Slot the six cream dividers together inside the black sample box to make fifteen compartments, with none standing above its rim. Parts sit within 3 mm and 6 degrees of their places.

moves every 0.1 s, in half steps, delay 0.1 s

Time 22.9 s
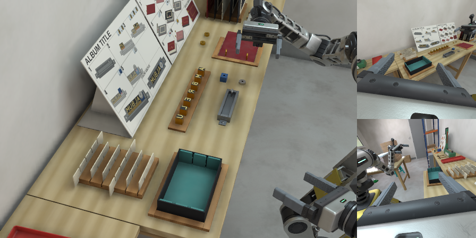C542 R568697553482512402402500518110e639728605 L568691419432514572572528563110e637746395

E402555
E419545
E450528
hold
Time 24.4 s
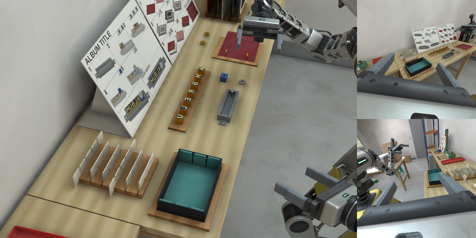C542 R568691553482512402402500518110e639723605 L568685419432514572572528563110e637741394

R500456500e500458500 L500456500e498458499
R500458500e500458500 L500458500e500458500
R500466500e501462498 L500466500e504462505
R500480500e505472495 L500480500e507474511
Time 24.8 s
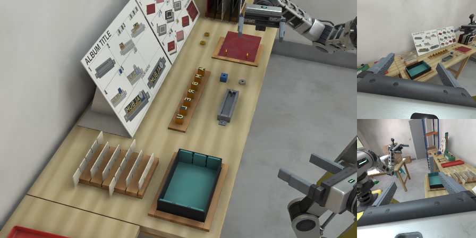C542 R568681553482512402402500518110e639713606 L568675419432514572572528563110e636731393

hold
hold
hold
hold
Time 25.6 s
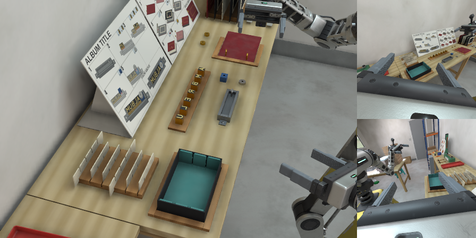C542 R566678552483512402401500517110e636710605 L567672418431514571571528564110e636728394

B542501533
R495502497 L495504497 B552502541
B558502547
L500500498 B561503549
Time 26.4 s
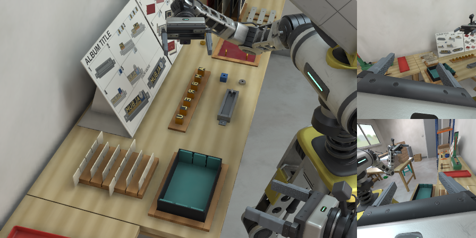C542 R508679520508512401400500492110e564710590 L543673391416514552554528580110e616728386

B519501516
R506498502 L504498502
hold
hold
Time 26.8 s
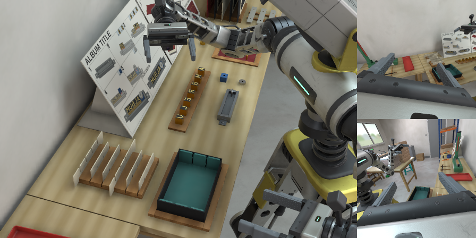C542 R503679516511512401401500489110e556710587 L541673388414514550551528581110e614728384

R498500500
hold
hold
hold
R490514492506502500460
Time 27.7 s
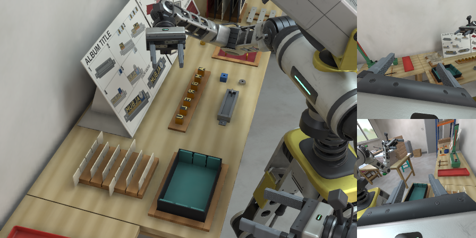C542 R498686512506524403400503494047e554705589 L541673388414514550551528581110e614728384

R451572461538516497500
R451572461538516497500
R451570463536516499500
R451570465536516499500
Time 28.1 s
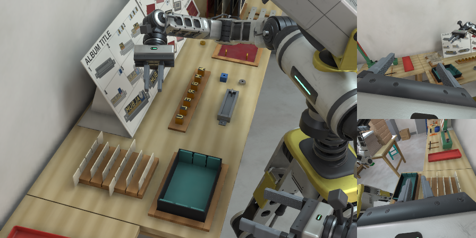C542 R488702503497550413400505506024e544699588 L541673388414514549551528581110e614728384

R451570463536516497500
R453572463538516497500
R453574463538516497500
R453578463536516497500
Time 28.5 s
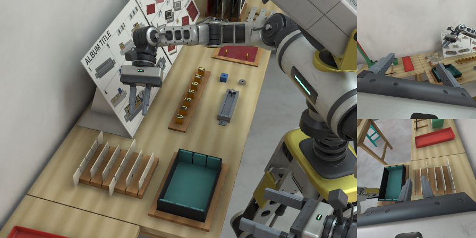C542 R479715496491569428401504517024e535699582 L541673388414514549551528581110e614728384

R455582461534514497500
R463582465528512499500
R473576471520508500500
R484558480510506500500
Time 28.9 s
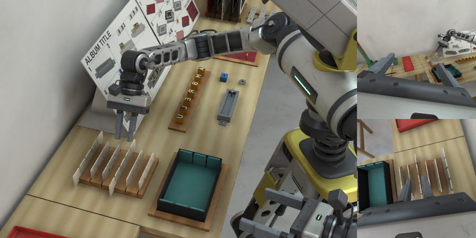C542 R469732489487584448404501527024e526703568 L541673388414514549551528581110e614728384

R492538488
R498518496
R500506500
R500502500
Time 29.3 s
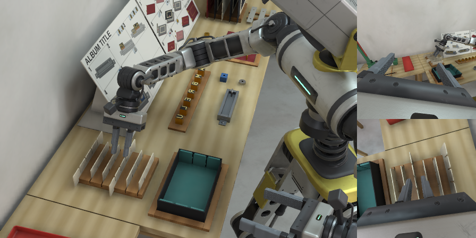C542 R467741486485586452404500529024e525706563 L541673388414514550551528581110e614728384

Re502506494
hold
hold
hold
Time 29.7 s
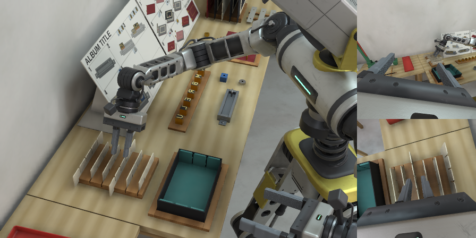C542 R467741486485586452404500530024e525707563 L541673388414514550551528581110e614728385

R504512496
R508526494
R508540494
R506546496502498500500
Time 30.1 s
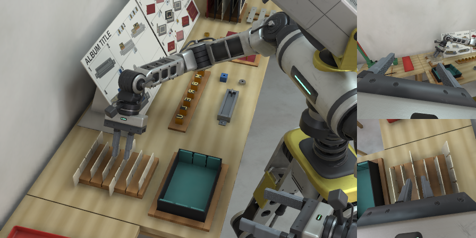C542 R468745485485586452404500530024e526709563 L541673388414514550551528581110e614728385

R504538498
R502526500500500500500
R500512500
hold
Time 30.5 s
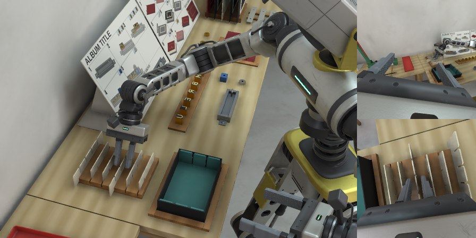C542 R469752485485587452404500529024e528710562 L541673388414514550551528581110e614728385

hold
R500500500500500500476
hold
hold
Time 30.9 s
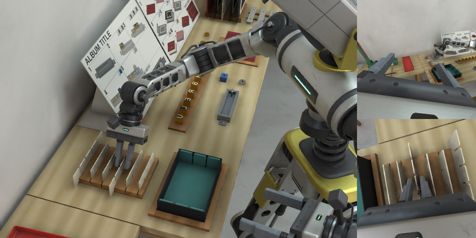C542 R469752485485587452404500529002e528710562 L541673388414514550551528581110e614728385

hold
R500490500
R500474500
R506452498
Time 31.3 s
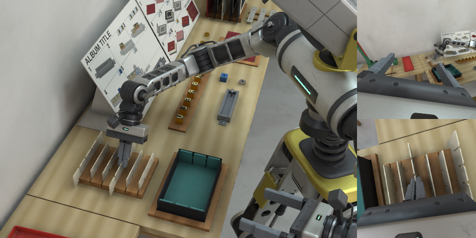C542 R469750485485587452404500529002e527710562 L541673388414514550551528581110e614728385

R518434494
R542440487
R571464478
R591490474
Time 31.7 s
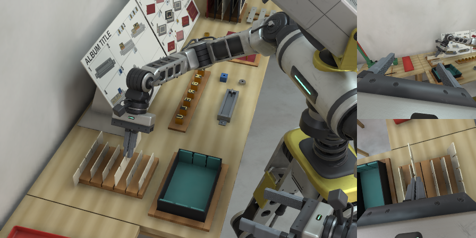C542 R475739482485587452404500529002e526707564 L541673388414514550551528581110e614728385

R597500472
R597504470
R597504470
R591504472
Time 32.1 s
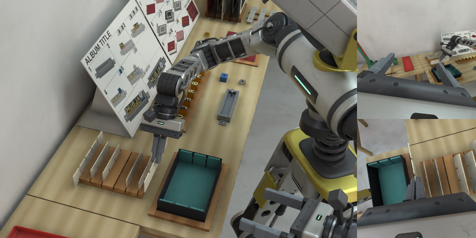C542 R498739476485587452404500529002e531711567 L541673388414514550551528581110e614728385

R577504476
R558502481
R538502489
R520500492
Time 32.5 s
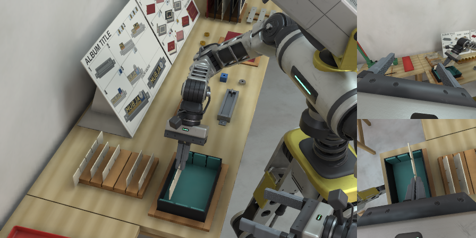C542 R511740472485587452404500529002e534714565 L541673388414514550551528581110e614728384

R510502496
hold
hold
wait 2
R500508502
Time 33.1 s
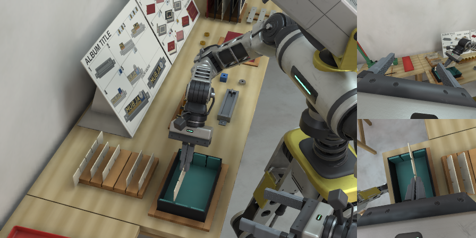C542 R513740471485587452404500529002e534715565 L541673388414514550551528581110e614728385

R502518502
R502526502
R500532500
R500546500
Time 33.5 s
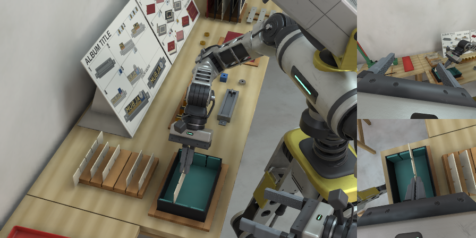C542 R513745471485587453404500529002e536716566 L541673388414514550551528581110e614728385

R500550500500500500500
R500538500
R500526500
hold
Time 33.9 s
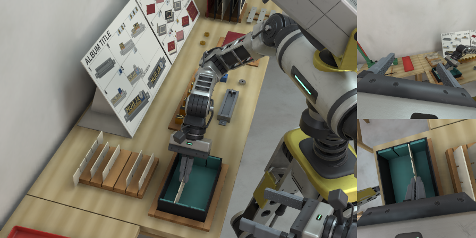C542 R513753471485587452404500529002e539717566 L541673388414514550551528581110e614728385

R502506502
hold
hold
R500504502504500498522
hold
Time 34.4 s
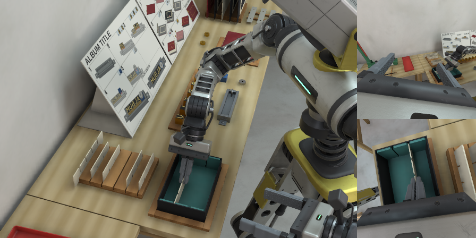C542 R513753471485586451404500529002e539717567 L541673388414514550551528581110e614728385

hold
R500500500500500500500
R500496500
R500482500
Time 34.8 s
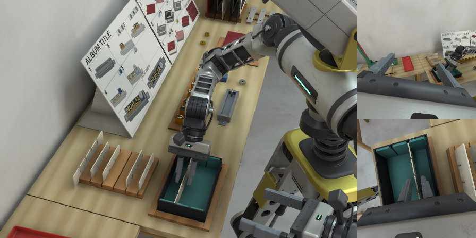C542 R513753472486587453404500529024e539717567 L541673388414514550551528581110e614728384

R498462500e490498494
R482444506
R462436511502500500500
R433458522
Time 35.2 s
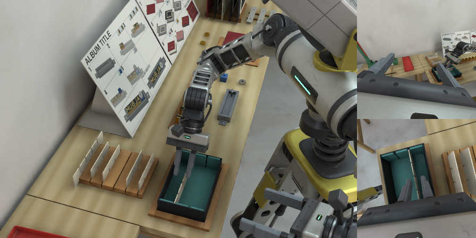C542 R509743473485587453404500529024e534715566 L541672388414514550551528581110e614728384

R411488530504500498500
R399502534
R399504534502500500500
R399504534504500500500
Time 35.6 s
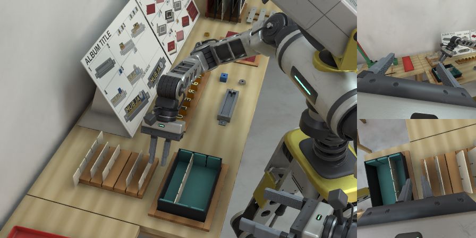C542 R489741479486588455404500529024e529709566 L541673388414514550551528581110e614728384

R399504534
R399504532504500498500
R399506534
R399506534504502500500
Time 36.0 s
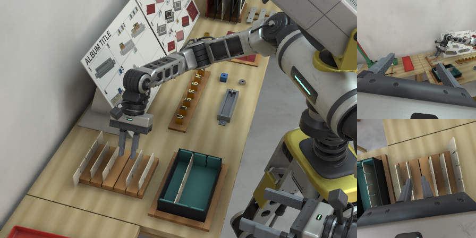C542 R467742487488590457404501529024e523705561 L541673388414514549551528581110e614728384

R401506532
R411504528504500500500
R425504524
R448502519
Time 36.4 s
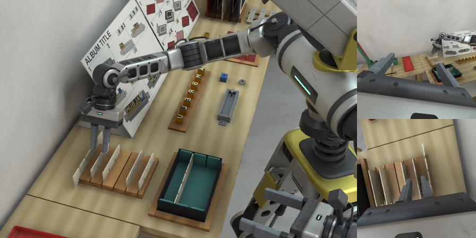C542 R448743493489590459404501529024e516700553 L541673388414514549551528581110e614728384

R468502513
R484500506
R492500502
hold
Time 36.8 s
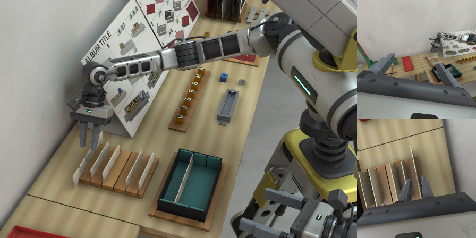C542 R443743494488590459404500529024e514698550 L541673388414514550551528581110e614728384

hold
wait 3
R502500500
hold
hold
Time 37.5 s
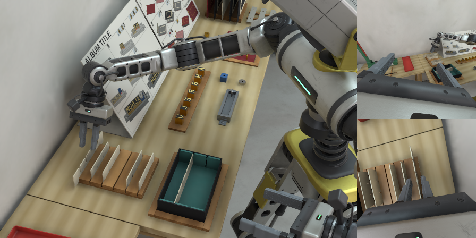C542 R444743494488590459404500529024e514699550 L541673388414514550551528581110e614728384

hold
R498510496
R498522490
R500534490502500500500
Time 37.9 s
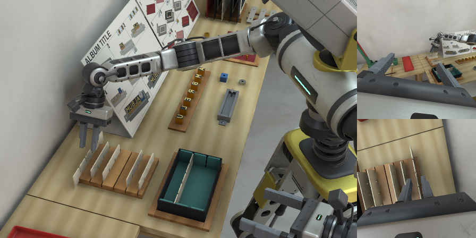C542 R443745494488590459404500529024e514699550 L541672388414514550551528581110e614728384

R500538494
R500532498
R500522500
R500510500
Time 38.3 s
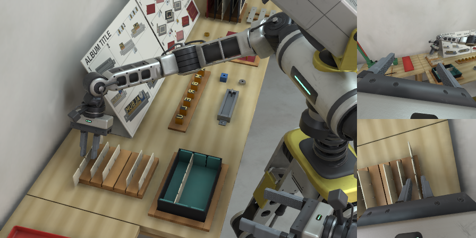C542 R443752493488591460404500529024e514701547 L541673388414514550551528581110e614728384

hold
R500500500
R500500500500500500476
hold
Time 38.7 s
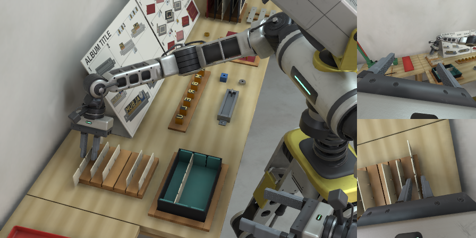C542 R443753493488591460404500529021e515701547 L541673388414514550551528581110e614728384

hold
hold
R500490500
R500474500
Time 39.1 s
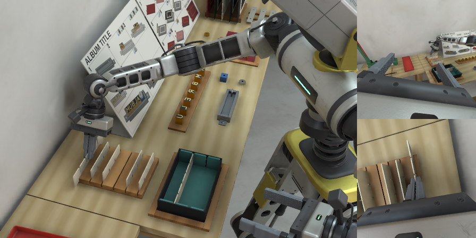C542 R443752493488591460404500529001e515701547 L541673388414514550551528581110e614728384

R510450496
R524432493e503494524
R548438487
R577466478
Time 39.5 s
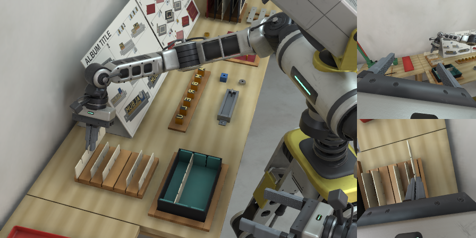C542 R449740491487591460404499529001e515700552 L541673388414514550551528581110e614728384

R595490470
R601502468
R603504468
R603504470
